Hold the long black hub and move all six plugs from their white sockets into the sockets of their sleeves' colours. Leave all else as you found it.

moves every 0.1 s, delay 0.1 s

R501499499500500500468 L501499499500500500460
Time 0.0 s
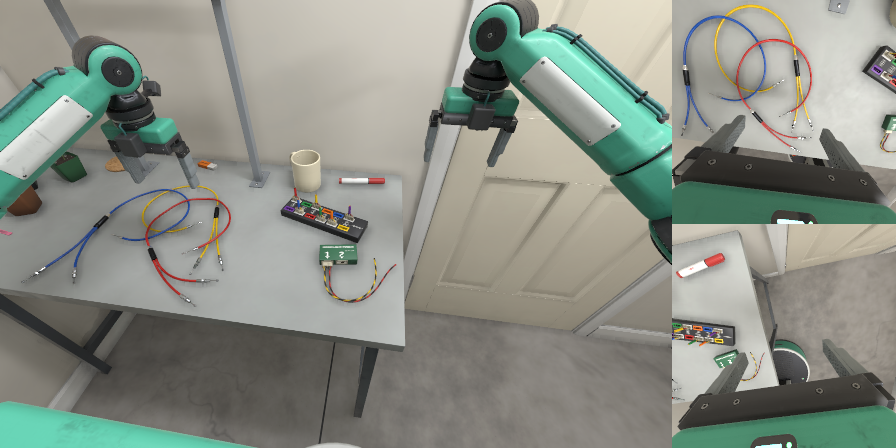C544 R558578380500600500599500486110e614560316 L411588376501600500599499487110e360571309

R496504501502496501500e501500499 L508499502500496500460
R489511505505490503500e504498498 L518499507500490500460e510496513
R482519509509484504500e505496497 L530500512500483500460e515489520
R474524511511479506500e504501498 L539501516501478500460e520483525
R468526511513476507500e499512500 L544503519501474501475e524480528
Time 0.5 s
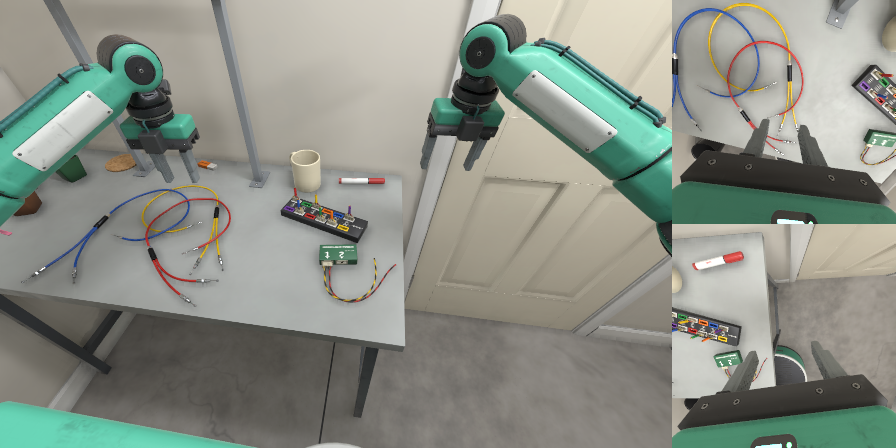C544 R552584383495600508600504504078e616559315 L420588380501600499600499505032e363569314

R464527510514474508500e497522500 L547505521501472500500e527477529
R462526508514473508500e494528501 L548507521501471500500e531483529
R460525506514474508500e491533501 L548510521501471500500e536494529
R459523503514474508500 L548513521501472500500
R459521500514474507500 L547515521501473500500
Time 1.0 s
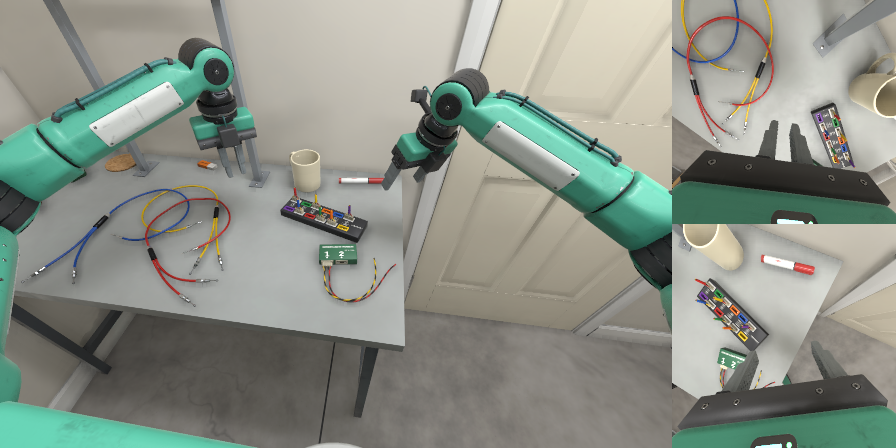C544 R531598387474593524586511551078e614570315 L445592392500600500585500553018e378560328

R459520496514474507500 L546517520501473499500
R460519494514475507500 L542518519501475499500
R465516493512478507500 L536517515501479500500
R473512493509483505500 L528514511501484500500
R481508493507488504500 L521510508501488500500
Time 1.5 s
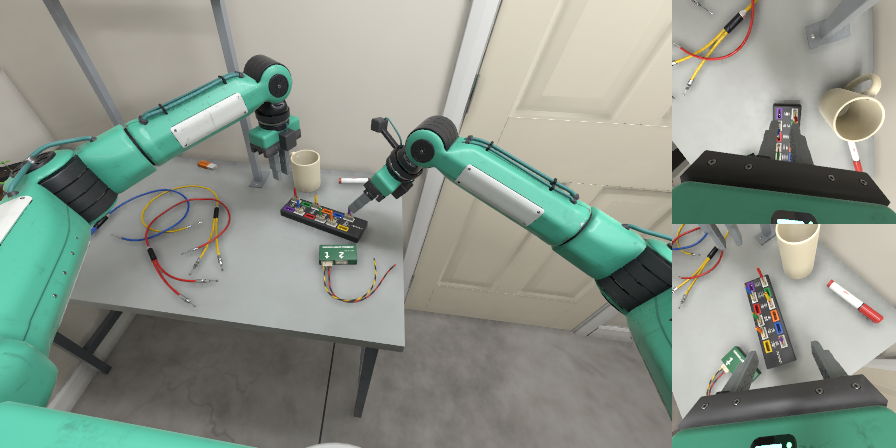C544 R511608385451582528554504584078e610583314 L466602402499600500554501584018e398564340

R485506494505491503500 L515507506501491500500e517502506
R491503496503494502500 L509504503500494500500e510500503
L504501501
hold
hold
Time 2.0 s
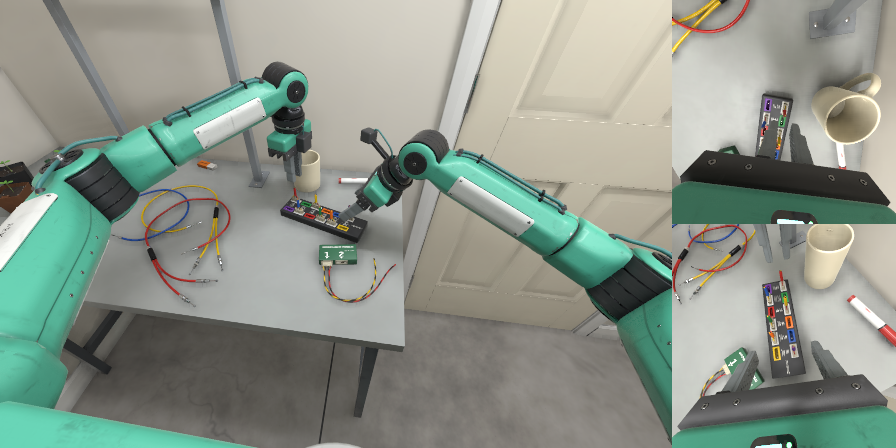C544 R506610383445579527544500590078e608588313 L472605405499600500543501590018e405565342

hold
hold
R500499498
L500498498
R500498498
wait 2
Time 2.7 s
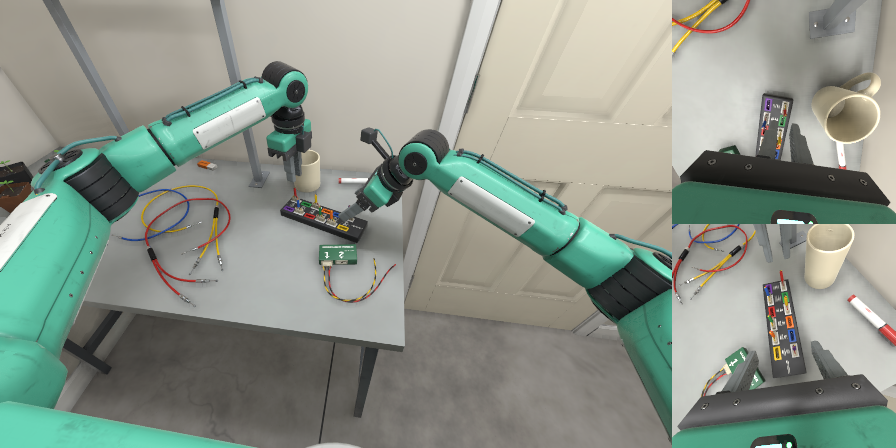C544 R506610383445579527544500590078e608588313 L472604405499600500543500590018e405565342

hold
L499504499
R499500500500500500474 L498509500
R490505504501500501500 L497514501
R480510509502500503500 L497516501
R475514511502500503500 L498512500
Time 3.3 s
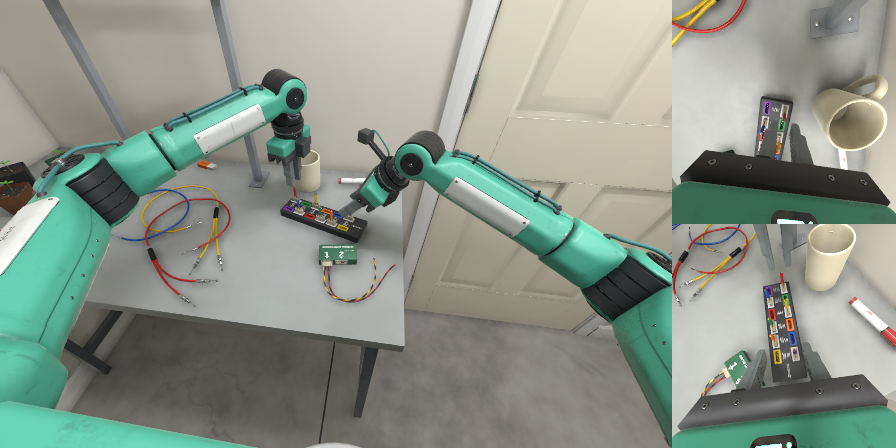C544 R503611385444578528544500590052e607588314 L471609405499600500543500590018e404567342

R475513511502500503500
R475512511502500503500e478507507
R475513512502500504500e477507507
R475513512502500504500
R477513510 L500501499
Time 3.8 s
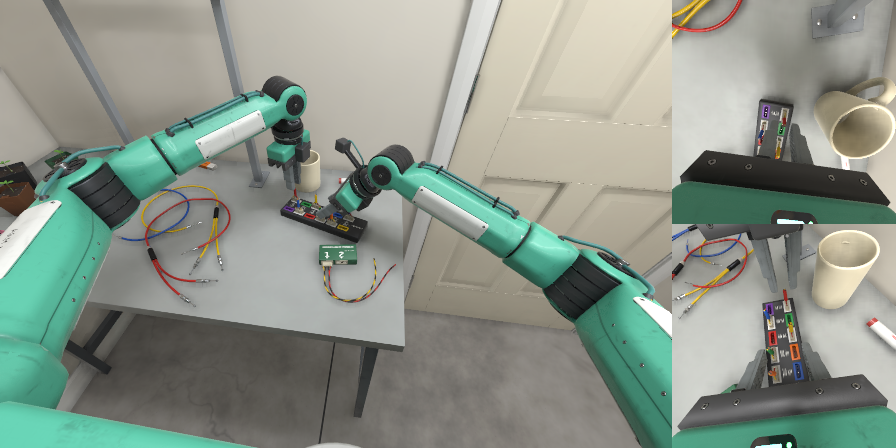C544 R489619391439574529544500590052e596593317 L470611405499600500543500590018e404569342

R486510506501501502500 L500511499
R495508501 L500522498
R501508499 L501525498
R502508499 L501521499
R502512499 L501515499
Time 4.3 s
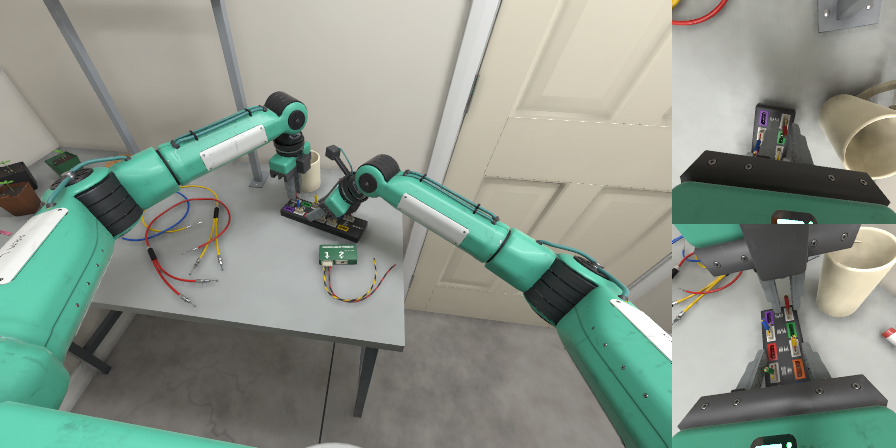C544 R484623394437571531544500590052e590596318 L470620406499600500543500590018e404572341

R502516499 L500509499
L500504500500500499500
hold
hold
hold
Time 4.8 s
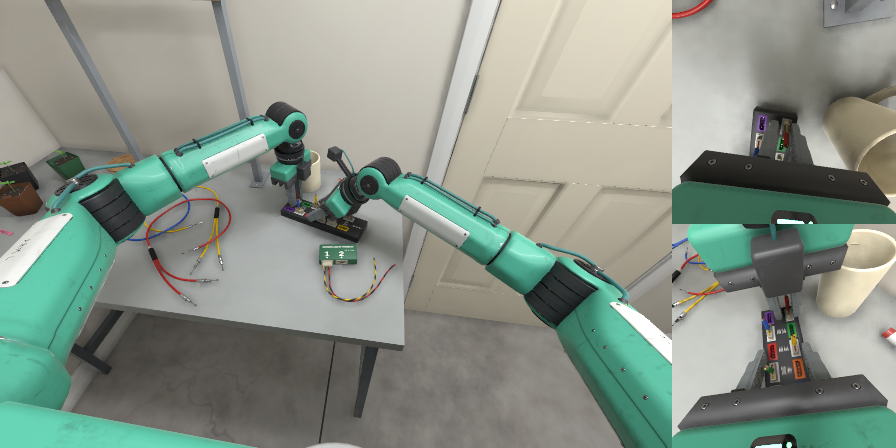C544 R484623394436570532544500590052e590597318 L470624406500600500543500590018e404575341

hold
hold
L501500501
L501500502
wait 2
R501516499
hold
L500499500500500500482
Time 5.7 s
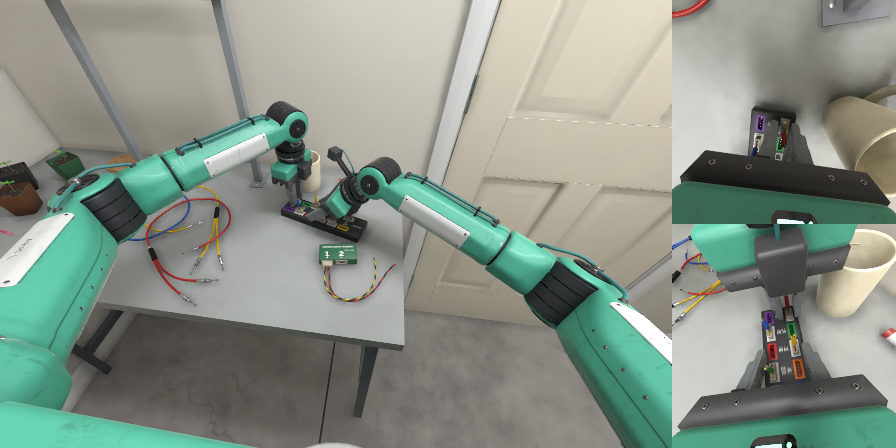C544 R484623395436570532544500590052e590597318 L470624406500600500543500590018e405575342

hold
L500500500
hold
L500499500e501496501
L500497500
L500494500
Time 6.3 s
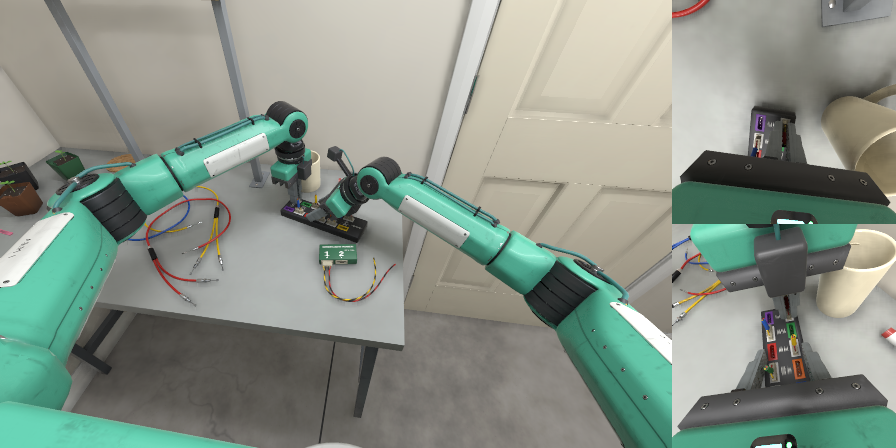C544 R484623394436570532544500590052e590597318 L470624406500600500543500590006e405575342

L500491500
L500485500
L500475500
R502517498 L500467500
L500467500
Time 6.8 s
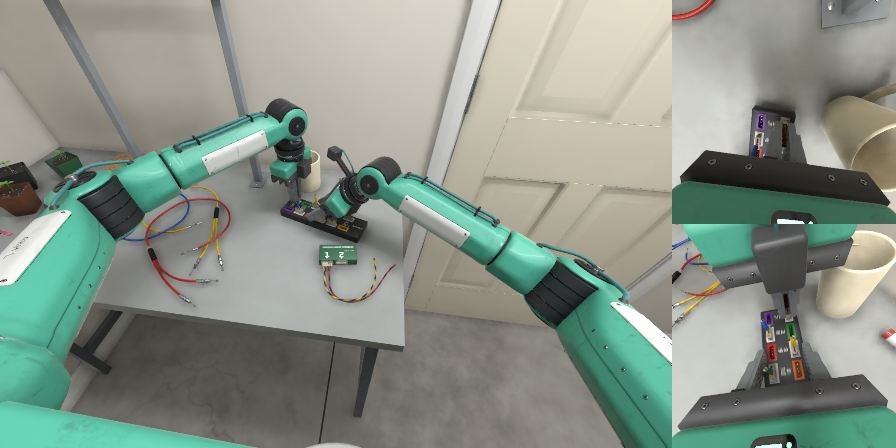C544 R484623394436570532544500590052e590597317 L470621406500600499543501590006e404573341

L500480499
L501484500
L501488500
hold
hold
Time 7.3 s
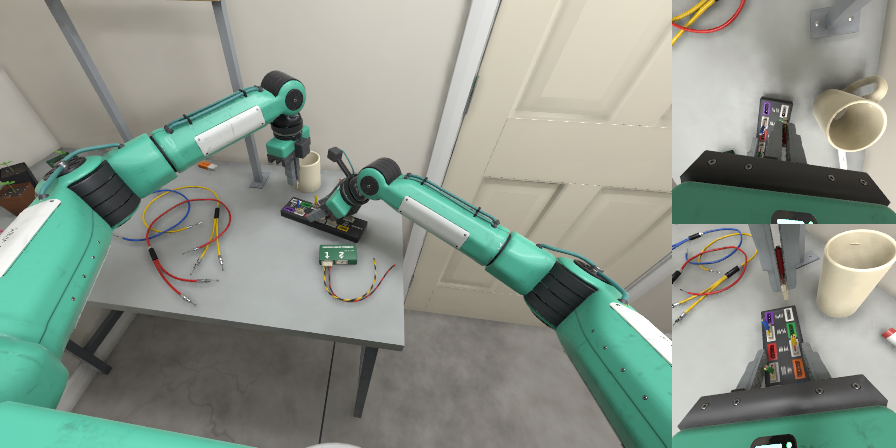C544 R484624395436570532544500590052e590598318 L471608406500600500543500590006e405568343

hold
hold
hold
L499501500
hold
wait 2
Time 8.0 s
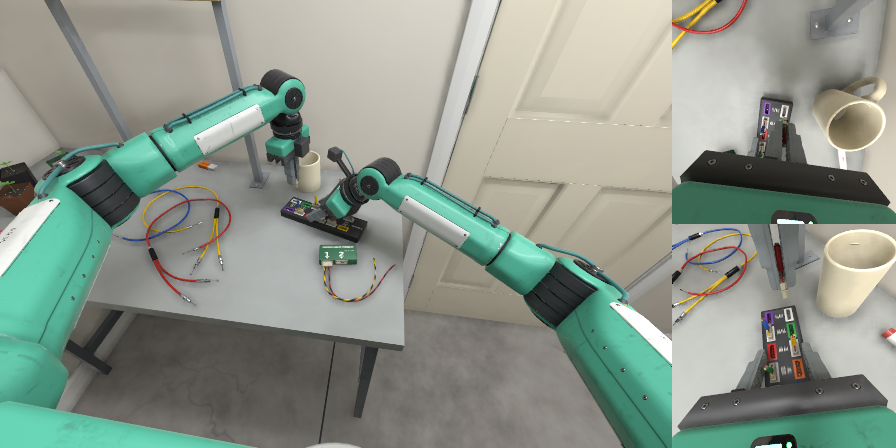C544 R484624395436570532544500590052e590598318 L470608406500600500543500590006e405568343

R501509499 L501500499500515500500
R501502499 L503500497500531500500e502496502
R501497499 L504500495500545501500
R502494499 L505498492500553500500
R507493495500499499500 L507499488499557500500e499495500
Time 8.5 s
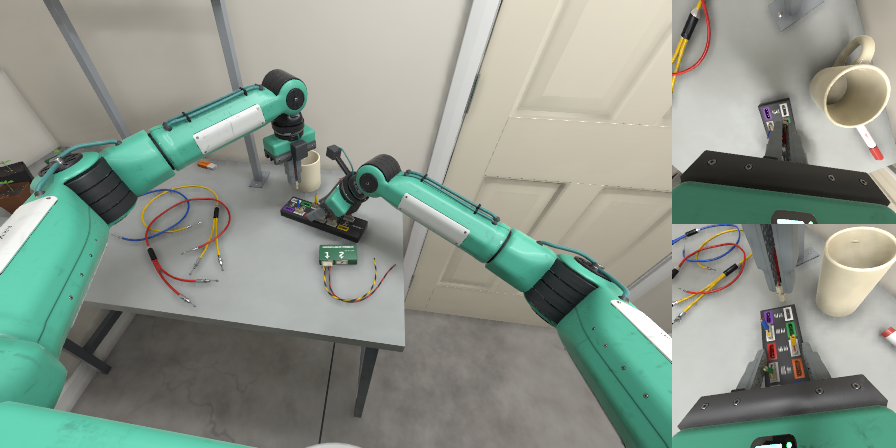C544 R485623394437572531544500590052e590596317 L471608404500600500581500558006e404566342

R512496492 L509499485499558500500
R510502493 L510498485500559500500
R505506497 L511499484499559500500
R500509499 L510500485499558501500
R500509499 L509500485500559501500e502497501
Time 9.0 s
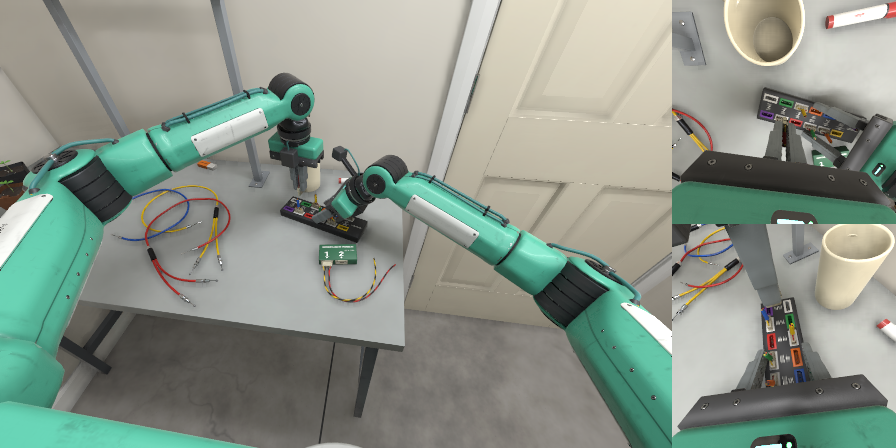C544 R488623392437572530544500590052e593596316 L476608397500600499590500457006e403565342

R500509498 L509500487500559500500e502497501
L507500490499559500500e502497501
L505502492499558500500e502499501
L504503494499555500500e502499501
L502508496500547500500
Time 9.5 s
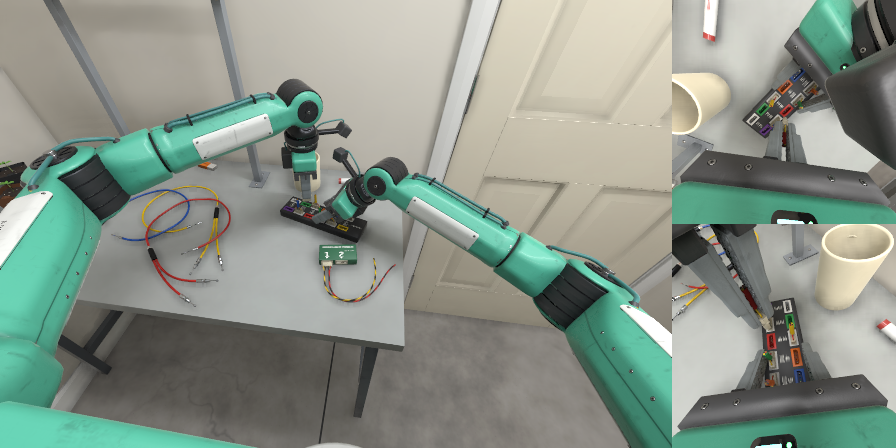C544 R488623392437571531544500590052e593597316 L480608392500600500506500400006e403564342

L501513498500537500500
L500518500500524500500
L500521500500513500500
L500518499
L500513499
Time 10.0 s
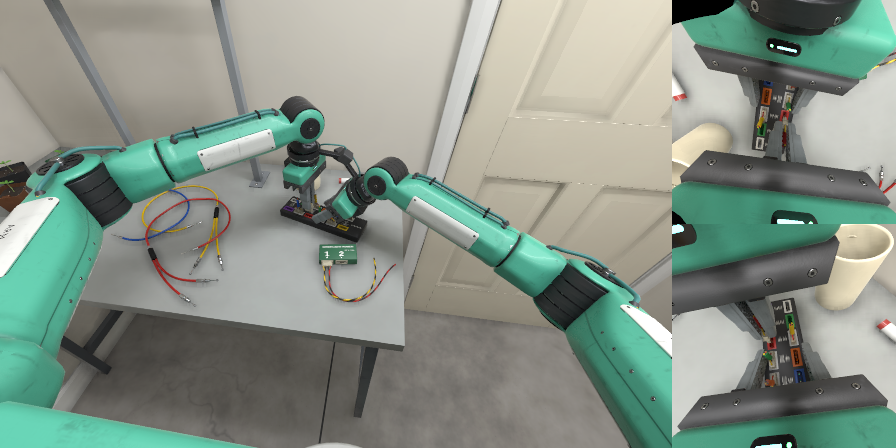C544 R488623392436571531544500590052e594597316 L480617392500600500457500410006e403567342

L500507499500500500500
hold
L500499500
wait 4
L501498499
hold
hold
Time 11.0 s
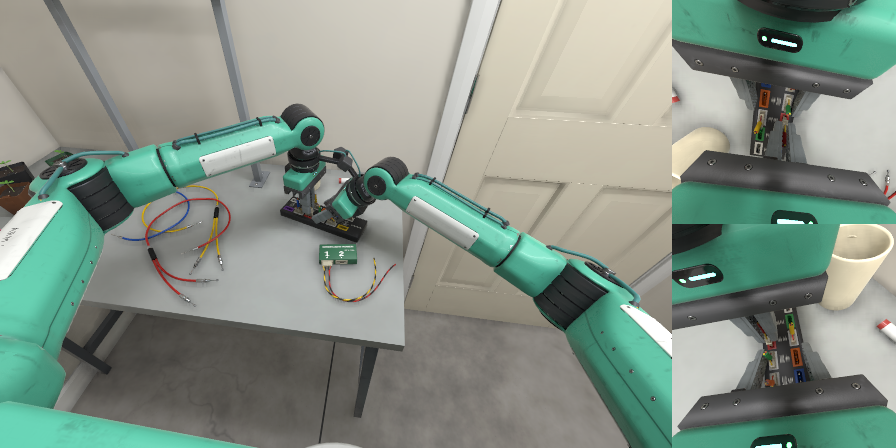C544 R488623392436571531544500590052e594597316 L480619392500600500457500410006e403568342

hold
L500501500
L500503500
L501504500
L501503500
L500501499
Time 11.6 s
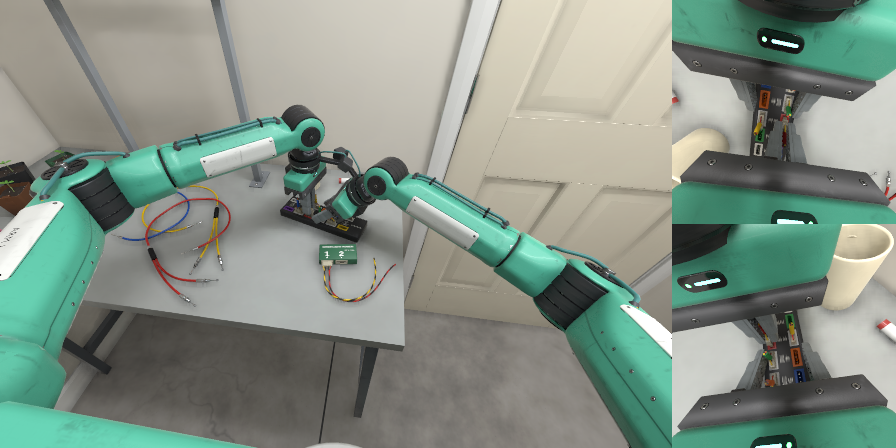C544 R488623392436571531544500590052e594597316 L480620392500600500457500410006e403569342

L500501499501500500500
L500502499
L500502500
L500502500
hold
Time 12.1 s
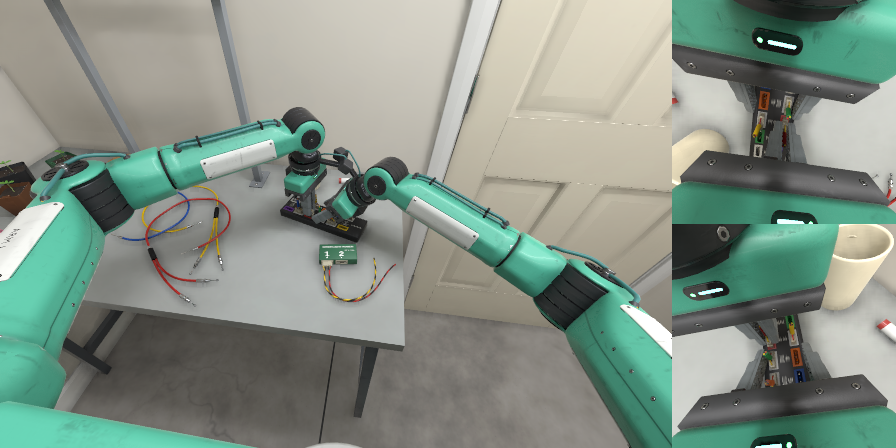C544 R488623392436571531544500590052e594597316 L481621392500600500457500410006e403569342

hold
L500505500
L500508500
L500510500
L500512500
L500514500
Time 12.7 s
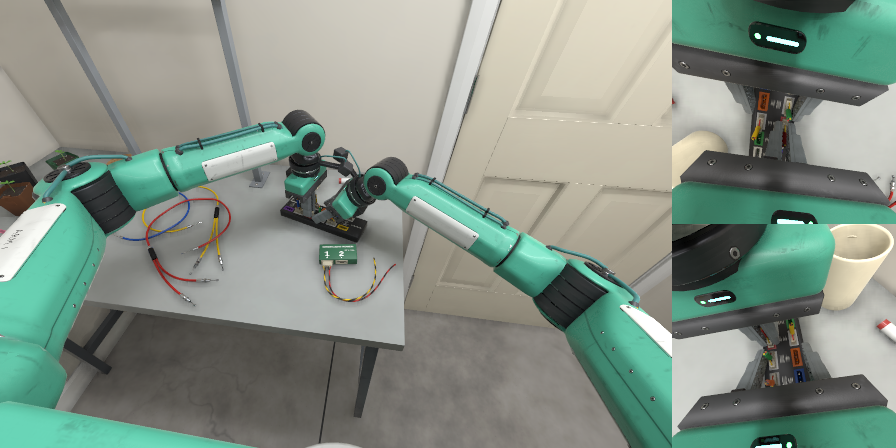C544 R488623393436571531544500590052e593597317 L481622392500600500457500410006e403570342

L500516500
L500516500
hold
L500507500
L500503500
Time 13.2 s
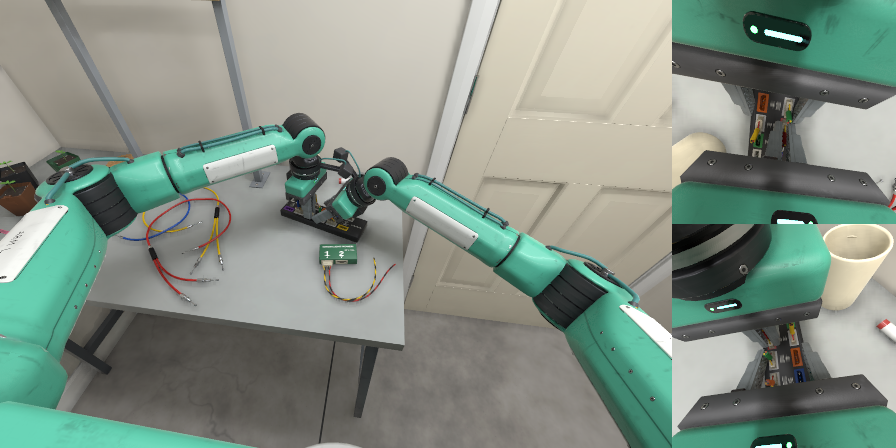C544 R488623393437571531544500590052e593598317 L481624392500600501457500410006e403571342

L500501500
L500499500
hold
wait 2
L500500500500500500512
Le502498501
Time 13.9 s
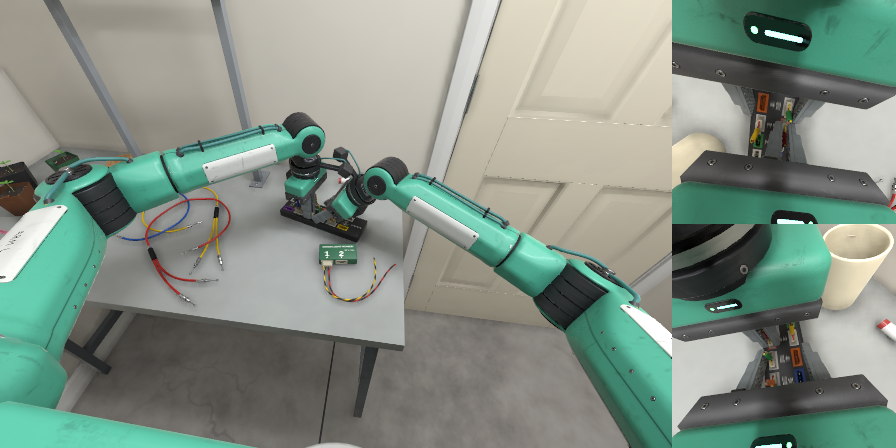C544 R488623392437571531544500590052e593597316 L480623392500600500457500410006e403571341

hold
hold
L499499500
R500511499 L494497502
R500513499 L488496505
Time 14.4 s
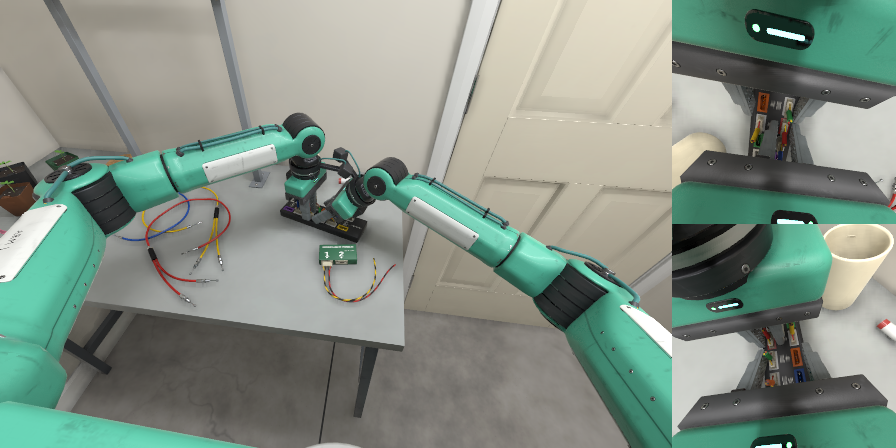C544 R488623392437571531544500590052e593597316 L480624392500600500457500410018e403570341

R500514499 L484499507
R500516499 L485504508
L491505505
hold
hold
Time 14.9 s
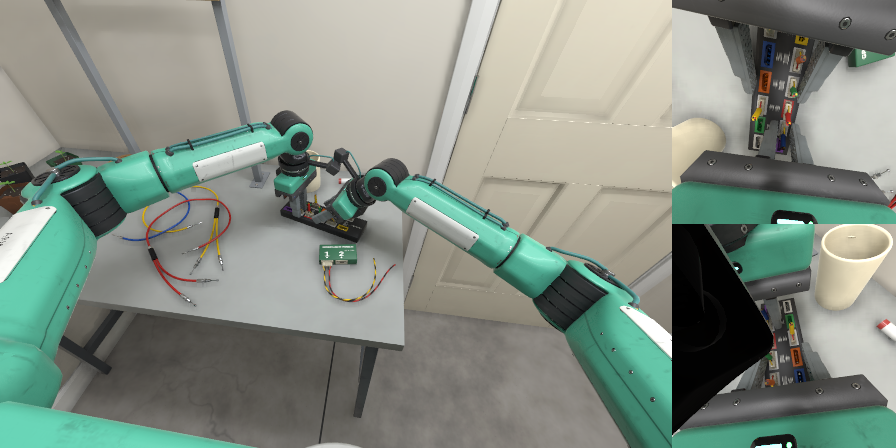C544 R488624393436570531544500590052e594598316 L474624395500600500457500410018e399570340

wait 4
L500500501
hold
hold
hold
L500500500500500500482
hold
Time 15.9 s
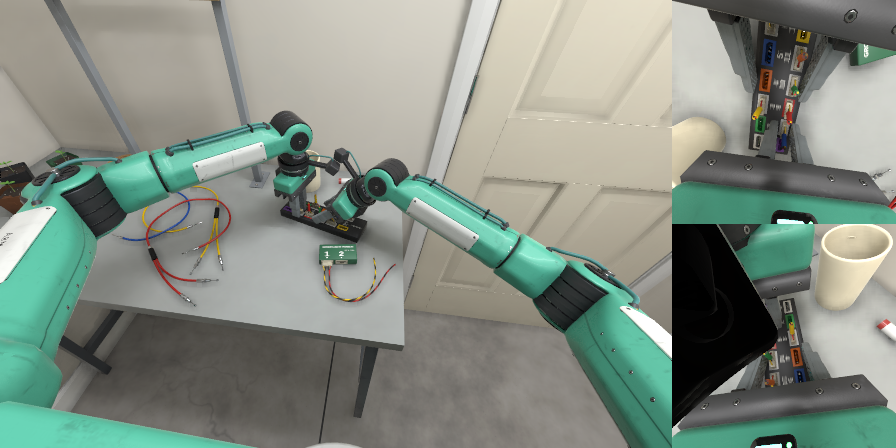C544 R488623393436570531544500590052e594598316 L474624395500600500457500410018e399570341

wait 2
L500499500
L499497500
L499495500
L500492500
L500485500
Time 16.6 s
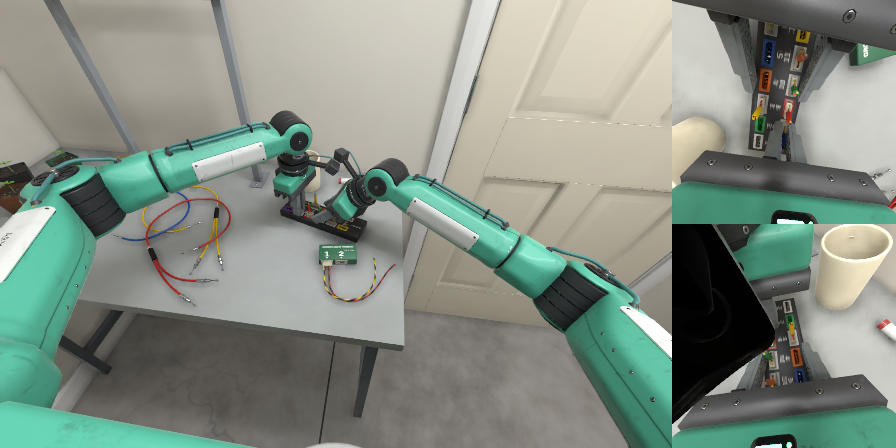C544 R488623393436570531544500590052e593598316 L474624395500600500457500410007e399570340

L500476500
L500468500
R501516498 L500467499e500483502
L500478500
L500482501
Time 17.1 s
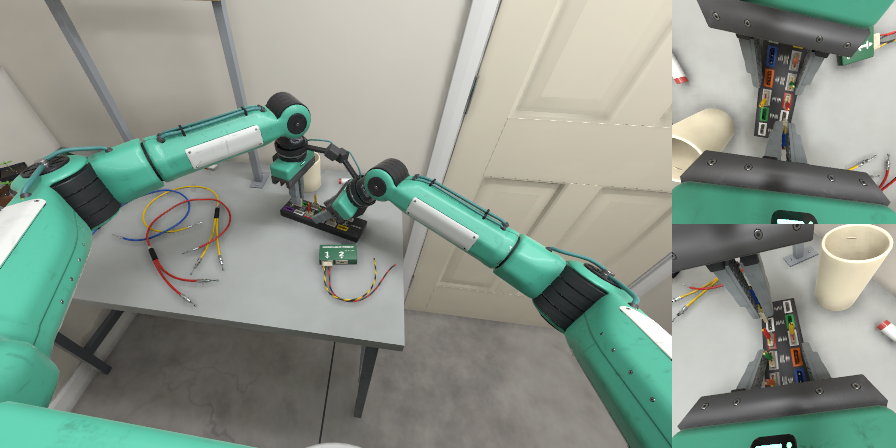C544 R488624393436570531544500590052e593598317 L474613395500600501457501410007e399566341

L501488500
L500494500
hold
hold
hold
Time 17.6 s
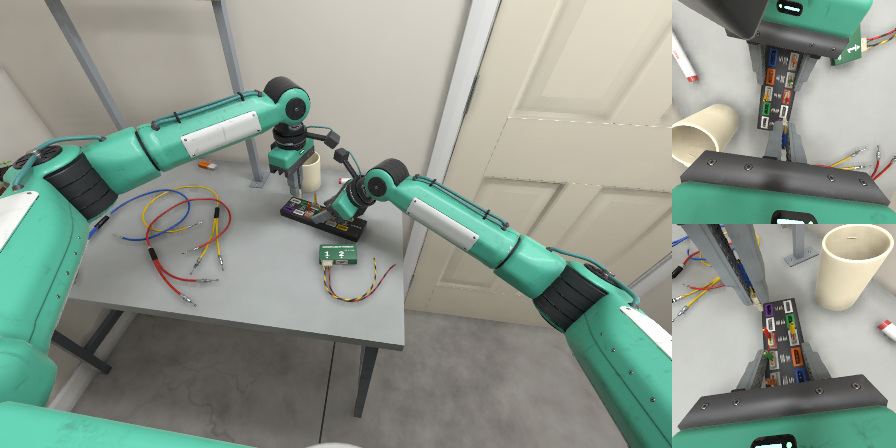C544 R488623393436570531544500590052e594598316 L474608395500600500457500410007e399563341

R501509499 L503501500500485500500
R501502499 L506501499500469500500
R501497499 L509500499500456500500
R503494498500500499500 L513498498501448500500e511502504
R513493492502500504500e517502491 L518498496501443500500e514500505
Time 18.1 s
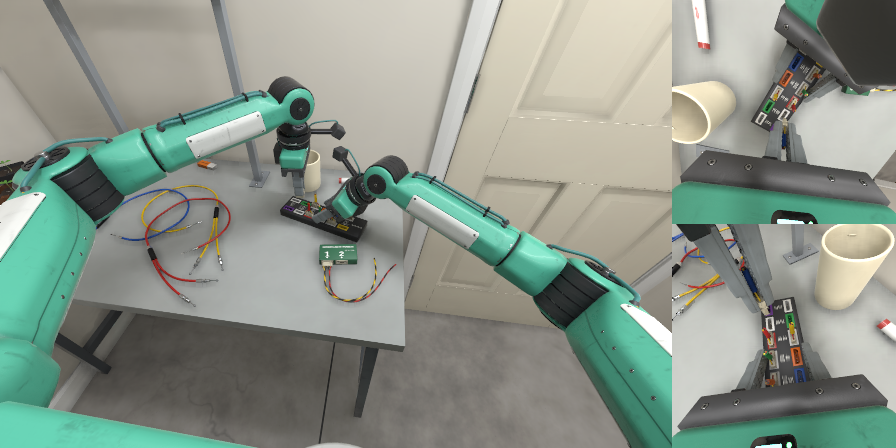C544 R488623392437572530544500590052e594597316 L476608395500600500505500400007e401564341

R526495486505500509500 L521498495501441500500e518503506
R534498483506500511500 L524499496500441499500e519503506
R531500484505500511500 L526500497500441499500
R519502490503500507500 L525500497501441500500
R506507495 L522500497501441500500
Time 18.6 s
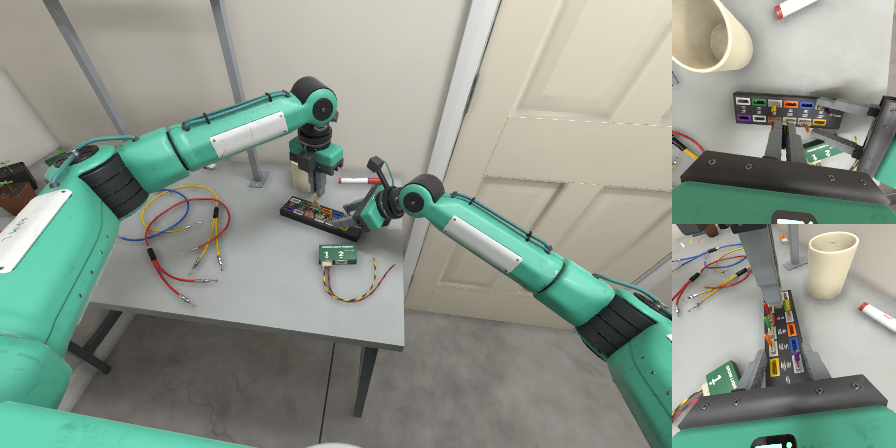C544 R501622386427559536544500590052e608603306 L488608394500600500590500457007e409564344

R499508499 L519500497501441499500e518504504
R499509499 L516500497501441499500
R500509499500500500500 L513500498501442499500
L510503499501445499500
L505509500500453499500e506508500
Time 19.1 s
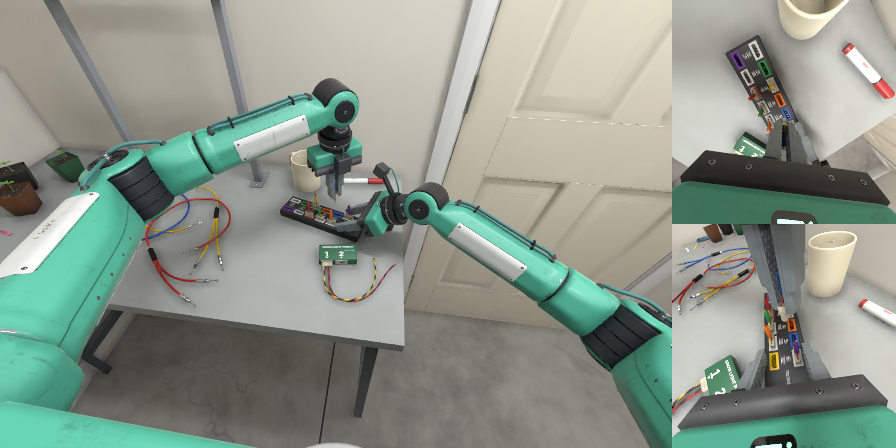C544 R501623386425556536544500590052e610605303 L497608393500600501581500558007e418567346

L502515499500463500500
L500519499500475500500
L500521499500487500500
L499518500500495500500
L500513500
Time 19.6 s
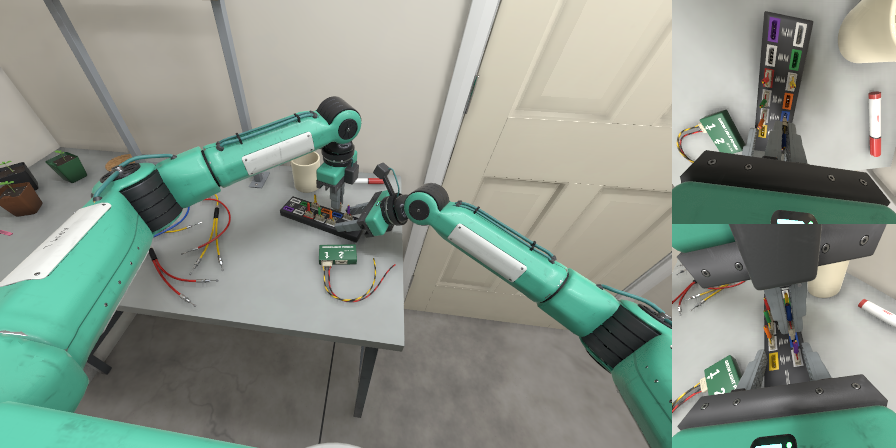C544 R501623386425556536544500590052e610606303 L498617393500600500544500590007e419573346

L500507500
hold
hold
L499500499500499500500
hold
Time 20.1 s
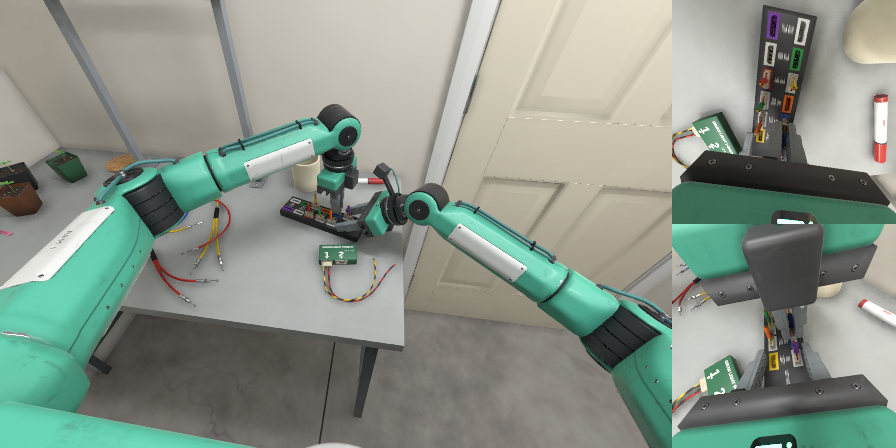C544 R501623386425556536544500590052e610606303 L498620393500600500544500590007e419575345

hold
L500499501
L500500501
L500501501
L500502500
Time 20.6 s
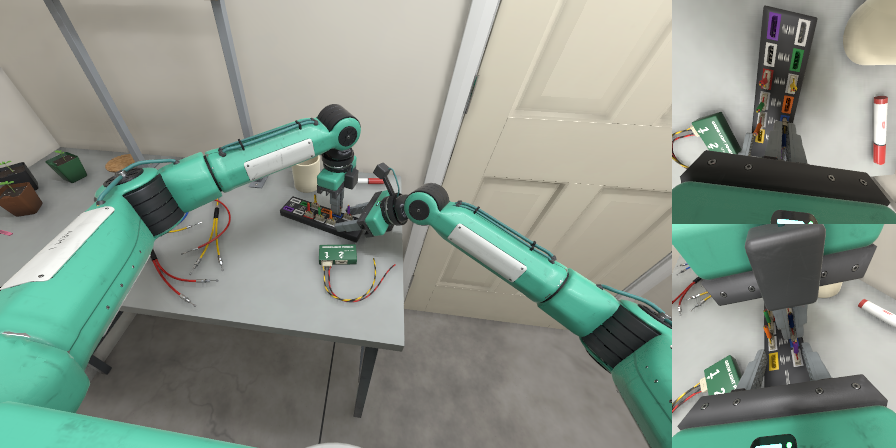C544 R501623386425556536544500590052e610606303 L498620393499600500543500590007e419575345

L500502499
hold
L499501499
L500502500
hold
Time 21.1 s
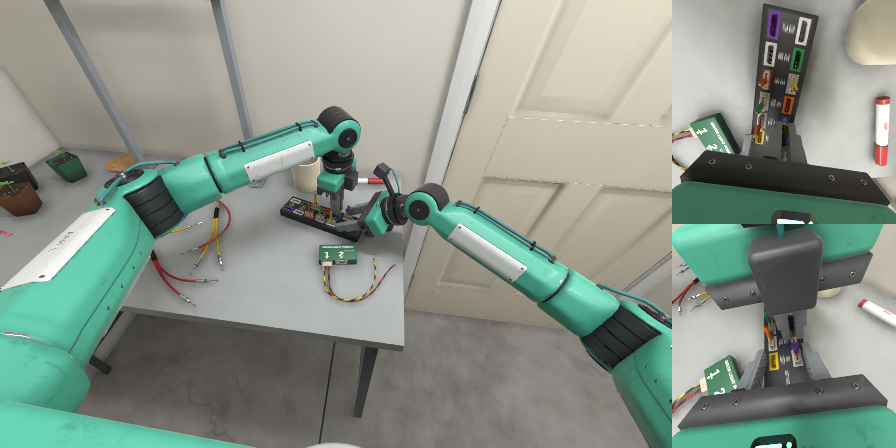C544 R501623386425556536544500590052e610606303 L498621393500600500543500590007e419575345

hold
hold
L500504500
L500507500
L500509500
L500511500
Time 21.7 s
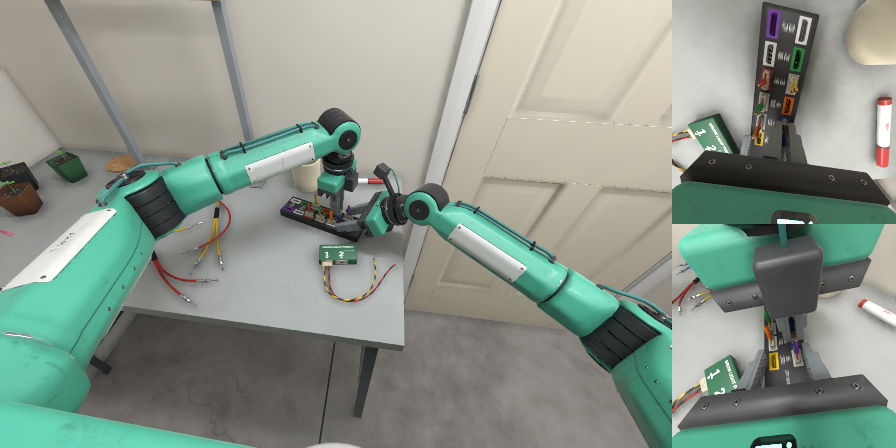C544 R501623386425556537544500590052e610606303 L498622393499600500543500590007e420576345

L500513500
L500515500
L500515500
hold
L500508500
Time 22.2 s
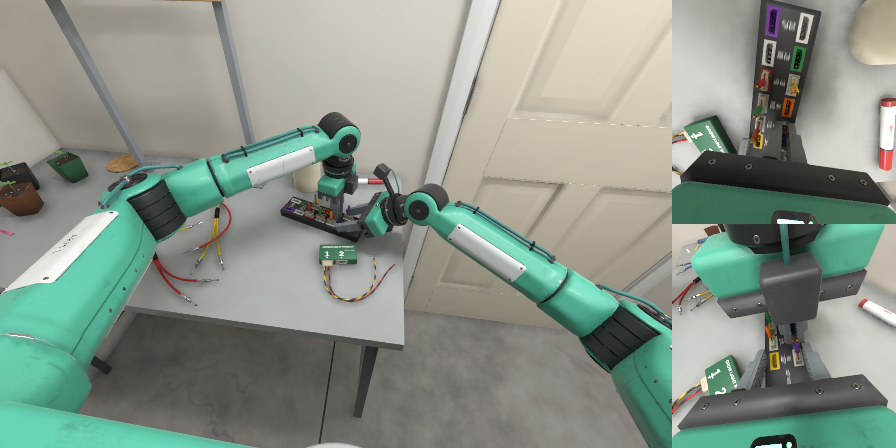C544 R502623386425556537544500590052e610606304 L498624394499600500543500590007e420577346

L500502500
L500499500
L500498500
L500497500
hold
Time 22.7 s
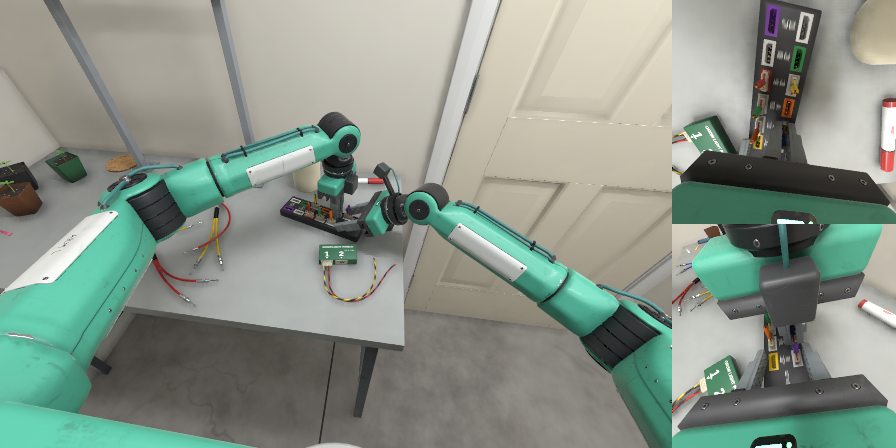C544 R501623386425555536544500590052e610606303 L498624393499600500543501590007e420577345

hold
L500498500
L500499500501501499511
hold
L500499500500500500500
L500500499
L500499499
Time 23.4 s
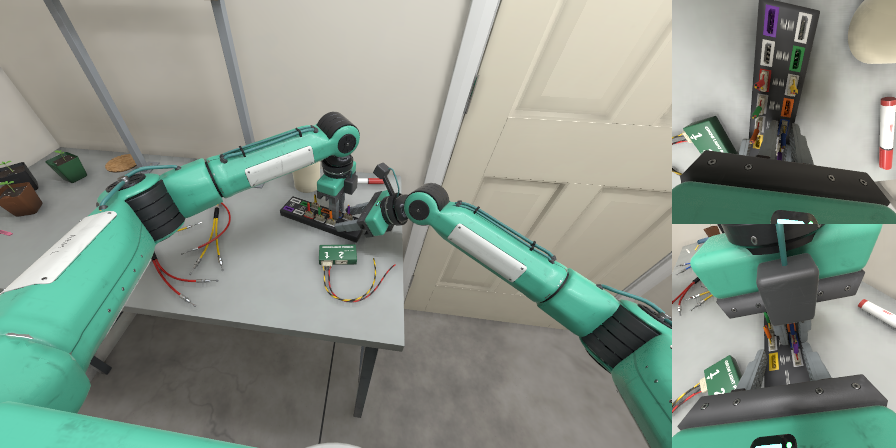C544 R501623386425556537544500590052e610606303 L498624393500600500544500590018e419577345

R500511499 L499490499e501493502
R500513499 L499479500e500486503
R500515499 L500471500
R500516499 L500470498
L496479492
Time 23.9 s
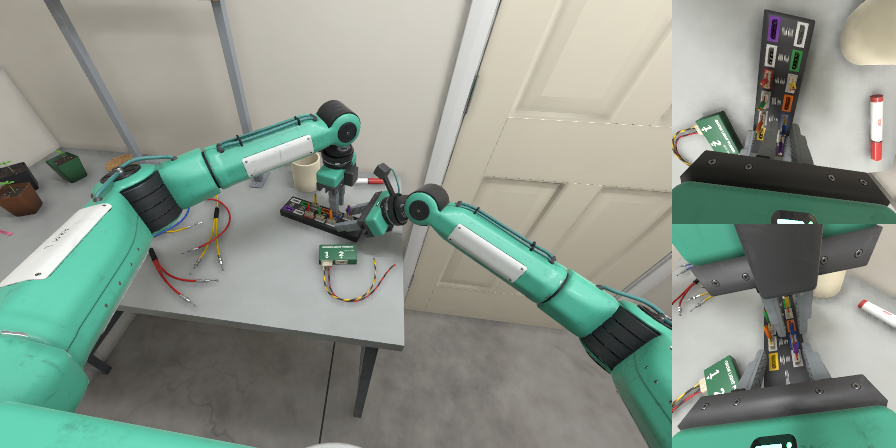C544 R501623386425555537544500590052e610606303 L498616393500600500543500590018e419573346

R500517499 L492490486
L490499482
L491505483
L495516490
L498525497
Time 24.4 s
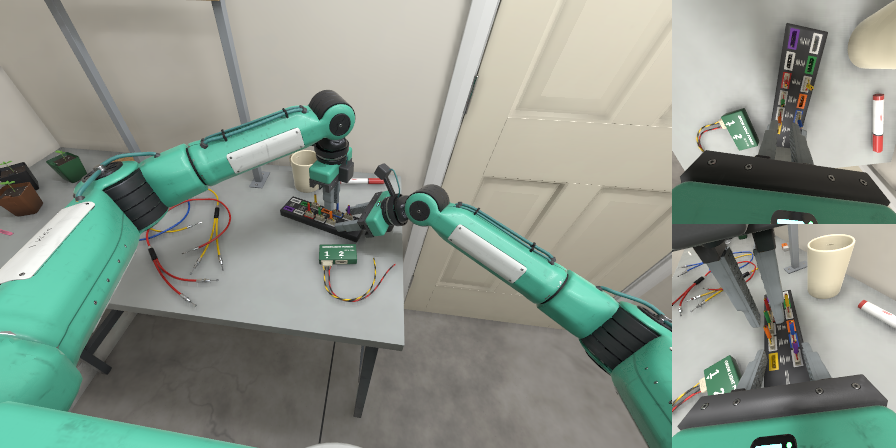C544 R501623386425554537544500590052e610606303 L495611387500600500543500590018e413572345

L500526499
L500521500
L500515500
L500510500
hold
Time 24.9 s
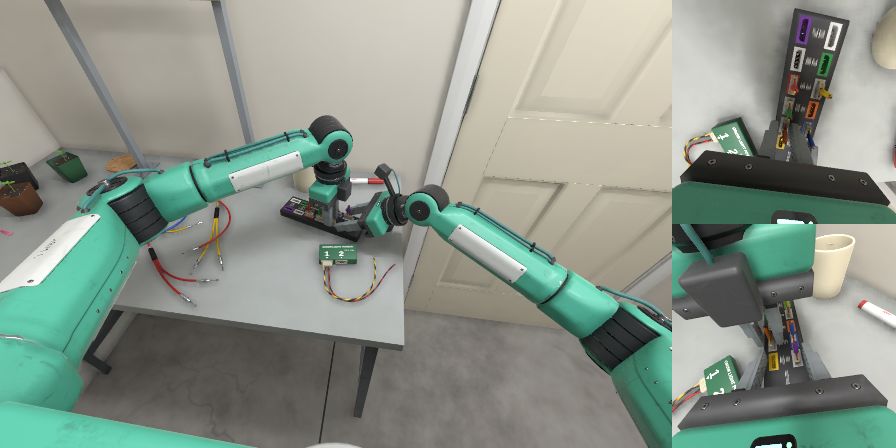C544 R501623386424554537544500590052e610606303 L494623386500600500543500590018e413578344

hold
hold
L500500501500500500482
hold
hold
